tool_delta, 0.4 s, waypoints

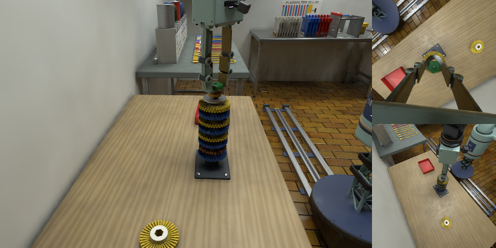R 84 246 701, 0 100 0, -74 0 -68, 58. Camera 561, -1 49 87, 100 2 0

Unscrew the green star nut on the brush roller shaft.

R500500500500500576500
